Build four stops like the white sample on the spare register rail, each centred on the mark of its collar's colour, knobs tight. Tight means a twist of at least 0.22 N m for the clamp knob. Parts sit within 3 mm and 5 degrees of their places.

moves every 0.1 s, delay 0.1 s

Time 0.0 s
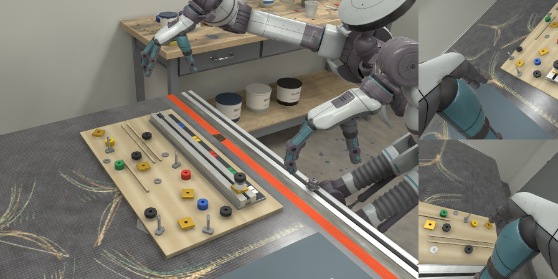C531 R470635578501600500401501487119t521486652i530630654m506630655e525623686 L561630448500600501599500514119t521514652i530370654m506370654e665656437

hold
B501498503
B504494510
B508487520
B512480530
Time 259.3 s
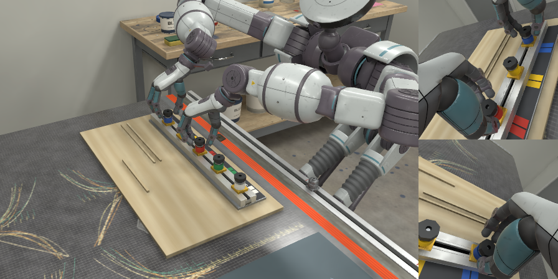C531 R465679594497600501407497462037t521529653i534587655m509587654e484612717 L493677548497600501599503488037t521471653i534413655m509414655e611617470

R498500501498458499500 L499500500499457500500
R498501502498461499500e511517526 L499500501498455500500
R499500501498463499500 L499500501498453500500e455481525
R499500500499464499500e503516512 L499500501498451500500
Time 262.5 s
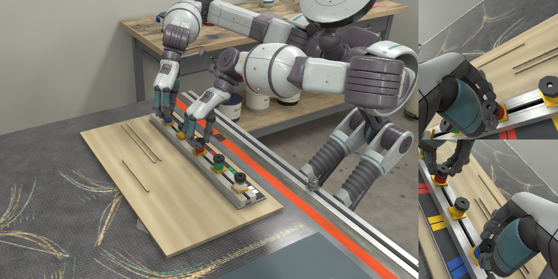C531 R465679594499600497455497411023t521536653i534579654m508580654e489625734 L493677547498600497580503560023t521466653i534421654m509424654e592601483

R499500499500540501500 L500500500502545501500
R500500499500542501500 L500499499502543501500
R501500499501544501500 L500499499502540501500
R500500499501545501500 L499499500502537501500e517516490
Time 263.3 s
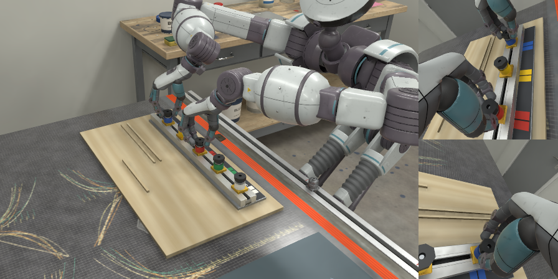C531 R465679594498600499401498515023t521535653i534579654m508580654e478622708 L493678547497600500588503452023t520465653i534421654m509424654e612616470

R499500499503546500500e500457446 L499499501501535500500
R499500499502547500500e505456447 L500499501501538500500
R499500500502548500500e508460451 L500499501501540500500
R499500500502544500500e509467457 L500499502501540499500
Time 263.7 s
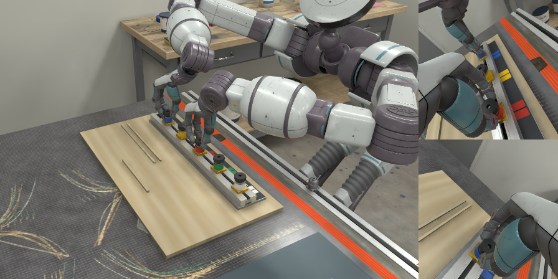C531 R465679594498600502439498579023t521535653i534579654m508580654e478603682 L493677548497600502545503411023t520465653i534421654m509424654e603630471

R499499500502539500500t502514497i499494499m500493498e509474466 L500499501500537499500t502485496i498508498m500506498
Rt501506499i499498499m500497499 L500499502500521499500t501494499i499503499m500502499
R500499501501502500500t501500500i500501500m499500500 L501499502500501499500t500501500i501500500m500500499
R501500501501483500500t501500500m500501500 L501499501499483499500i501500500m500499500
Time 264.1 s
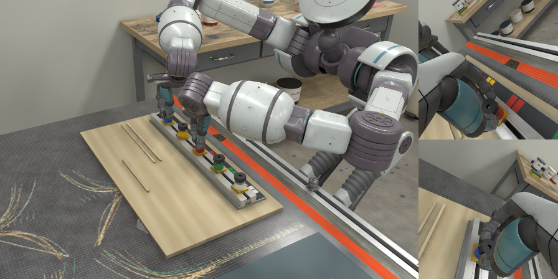C531 R464679594499600504467496594025t520534653i534579654m508581654e480596674 L493677548499600504516504401025t520467653i534420654m509423654e595634474

R501500501500471500500t501500500i500501500e503494517 L501499501499471500500i500499500m500499500
R501500501500461500500t500500499i500501500m500501500 L501499500500464500500t501500500i500498500m500499500
R501499501500454500500t500498500i500502500m500502500 L502499501500460500500t501501500i500497500m500498500e532477491
R501500501500452500500t499495500i500506500m500505500e500513548 L501500501500461501500t502505500i500494500m500493500
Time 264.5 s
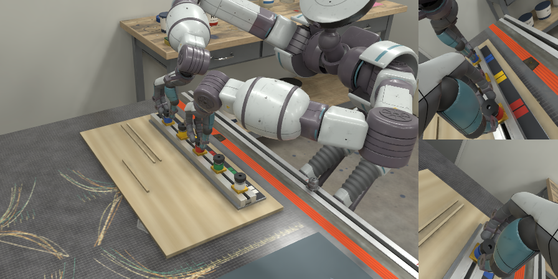C531 R465679594498600504424496565029t521533653i534581654m508583654e482595684 L493677548499600502559502419029t520469653i534418654m509420654e606627470

R501500501499452500500t500496500i500506500e497530555 L501499501500463501500t502505500m500491500
R500500501498453500500t500498500i500504500e498539560 L500500501500465501500t501502500m500493500
R499500502498454500500 L500500500500467501500t500499500m500498500
R500500502499454500500m501500500 L500500500500467501500t500498500e501496501
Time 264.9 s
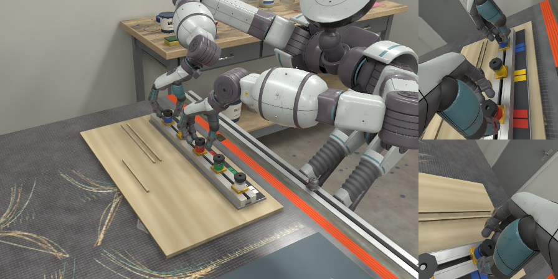C531 R465679594497600502401497511037t521529653i534587654m508587655e481604701 L493677548498600501588502453039t521472653i534413654m509412654e611618470

R501500501499454500500e515522556 L501500500500465501500e493517497
R500500500498454500500 L500500500499462501500e485515501
R499500501498455499500 L499500500499459501500
R499500502498458499500 L499499502499456501500e469486515
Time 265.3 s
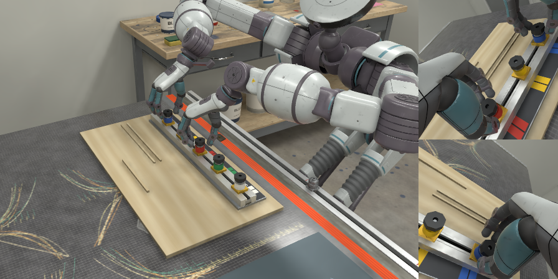C531 R465679594497600501415498447037t521529653i534587654m509587655e486613722 L494677547498600500600502503037t521471653i534413654m509413654e609620470

R499501502498461499500 L499501502499454501500
R499500500498462499500 L499500501498452500500e455480525
R498499500498464498500e503517511 L499499500498451500500
R498500500499465498500 L499499500498451500500
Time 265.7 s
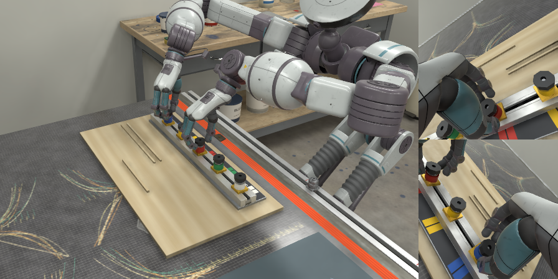C531 R465679595498600498463498407037t521529653i534587654m509587655e490622734 L493677548497600499570503571037t521471653i534413654m509413654e590613480

R498500500499465499500 L499500501498452499500e453480537
R499500500499465499500 L499500501498452499500e459465542
R500500500499464498500 L499499500498453499500e465461544
R500500500500462498500m500499500 L499498500498453499500t500499500e470460546
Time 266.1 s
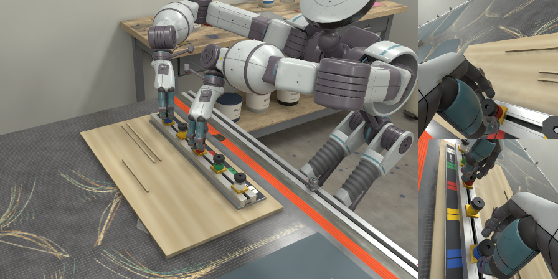C531 R465679595500600497506497400037t521529653i534587654m509587655e488626732 L493678548499600498518503598037t521471653i534413654m509413654e577606491

R499500499500461499500t500504500i500496500m500496500 L499499499498455499500t500495500i499504500m500504500e475468541
R499500498500460499500m500495500 L498499499499457500500t500495500i499505500m500505500e479473538
R500500498500466499500t500504500i500495500m500495500e485510469 L499500499499465500500t500495500m500505500
R501500498501475499500t500504500i500495500m500495500 L500499499499475500500t500495500i500505500m500505500
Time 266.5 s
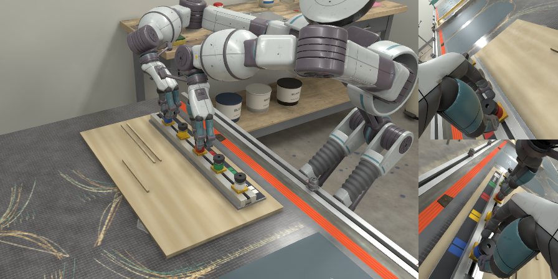C531 R465679595502600497558496419030t521532653i534583654m509583655e482629722 L493678548501600497457503590029t521467653i533417654m509417654e567593507

R500499499501486499500i500495500m500495500 L500500499499486499500t500501500i500505500m500505500
Rt501500500i500499500m500499500 Lt501497499i500501500m500501500
Rt501507498i499497499m499498499 L500500500500499500500t502489497i500502499m500502498
Rt501514496i499494498m499495497 Lt503482495i499504498m500505497
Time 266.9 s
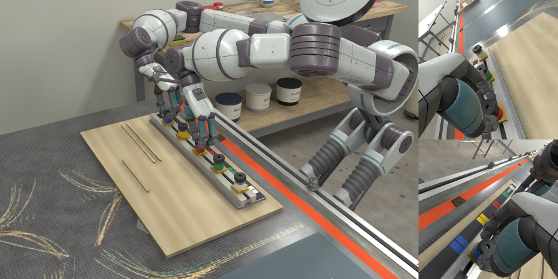C531 R465679594503600497571496430026t522533653i534581655m509579655e479631716 L493677548502600497442504581027t520467654i534420655m509420655e564593511

Rt501517495i499492497m499493497 Lt503480495i499507498m500507497
R501500500500508500500 L500499499500508500500t502482495
R501499500500520500500t501516496i498490498m500493498 L501499499500520500500m500508497e509493496
R501499501500531500500e512495528 L501499498500529500500
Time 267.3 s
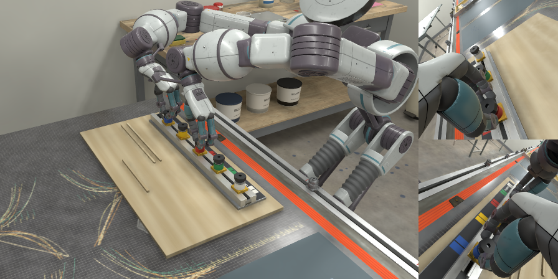C531 R465679594503600498566496425023t521536652i534581654m508578654e479631716 L493678548502600497449504586025t521465653i534420654m509420654e564592510

R501499501500539500500 L501499498500533500500
R500499500500542500500e517491531 L501499498500534501500
R500500499499540501500 L501499498500535501500e524493482
R501499500499537501500 L501499498500536501500
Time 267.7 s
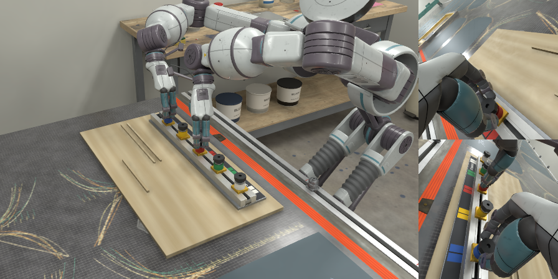C531 R465679594501600498510498401023t520535653i533580655m509578654e486628730 L493678548501600496499504600025t522465653i534420654m509420654e573589504

R501499500499536501500e511489515 L501499499500536501500e527508471
R500500499499535501500 L500499498500537501500e529519465
R501500499500535501500e501502503 L500499498501537501500e530531461
R501499500500537501500e495515496 L500499499501537501500e533531462
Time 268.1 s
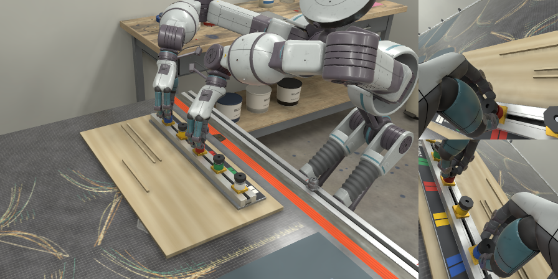C531 R465679595500600497466498406023t520535653i533579655m509578654e489624734 L494678548499600496544504590025t522465653i534420654m509420654e581592495

R500500500500539501500e489522488 L499499499501538501500
R500499500500543501500 L500499499501539501500
R500499499500545501500e480515465 L500499499501539501500e539518473
R500499499501543501500 L500499499501539501500
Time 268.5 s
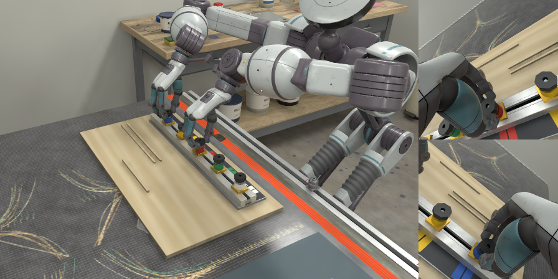C531 R465679595498600498415497447023t520535653i533579655m509578654e484632726 L494678547498600497587504549025t522465653i534420654m509420654e598604479

R500499499501533501500t503511497i499495498m500496498 L499499500501532501500t500488498i499505499m500504499
R500499498502514501500t501503500i500499500m500499500 L499498500501514501500t500497500i500501500m500501500
R500499499502494501500t501500500i500501500m500501500 L499499501501494501500t499500500i500499500m500499500e497496503
R500499500501477500500t501500500i500501500e508503518 L499499502501478500500t499500500m500499500
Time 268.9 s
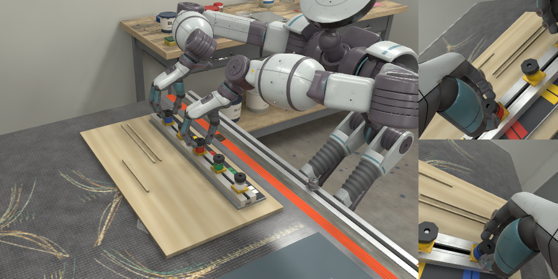C531 R465679594497600499405497469026t519533653i533580655m509579655e480633719 L493677547497600498596504528027t523467654i534419655m509420654e604607476

R500500500500467500500t501500500i500501500m500501500 L499499502500471500500t499500499i500499500m500499500
R500500500500461500500i500501500m500501500e515507531 L499500501500475500500t500500499i500499500m500499500
R499500501500459500500t500497500i500504500m500504500 L500500500499481500500t500503499i500496500m500496499
R500500501499460499500t501495500i500506500m500508500 L501500499499484500500t500504500i500496500m500496499
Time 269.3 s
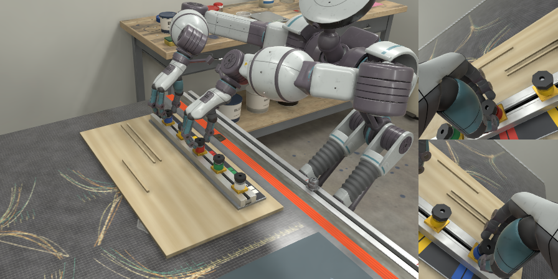C531 R465679594497600499428498431028t520532653i533581655m509581655e484635728 L493677548497600498582504557030t522467653i534418655m509418654e597604480

R499501501499462499500t501495500 L501501500499485500500e484492512
R499500500499464499500t501498500m500503500 L499501500500485499500m500499501
R499501501499465499500t501501500e500505500 L499500500500485499500i500499500m500499501
R499501501499464499500 L500500500499485500500
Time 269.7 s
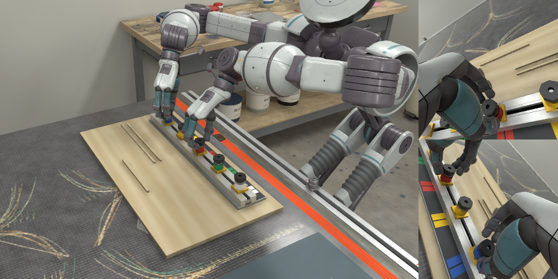C531 R465679594499600498474498403039t521527653i533587655m509587655e487638733 L493677548497600498568503574037t522471653i534414655m509414654e591601484

R499500500500462499500t500504500i500496500m500497500 L500500500499483500500t500497500i500503500m500502500
R499500500500461498500t500506500i500494500m500495500e488507479 L500501500500473499500t500495500i500505500m500505500e474494520
R499500499500462498500i500494500m500495500 L499501500500467499500i500505500
R499501500500470499500t500499500i500494500m500494500 L499500501499472499500t500496500i500505500m500505500
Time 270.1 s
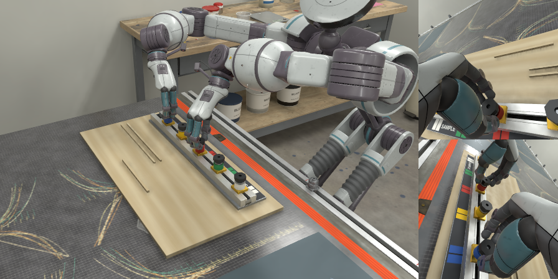C531 R465679595501600497527497404030t521532653i533582655m509583655e484641729 L494677547498600497540503591031t521468653i534417655m509417654e583600490

R500501499500480499500t500499500i500497500m500494500 L499500501499481499500t500501500i500505500m500505500
Ri500499499m500494500 L500500500499490499500t500500499i500501500m500501500
R501499500501497500500t500501500i500496499m500499500 L501500500t501493498i499503499m499503498
Rt501508498i500494498m500498498 Lt501486497i499506498m499506497
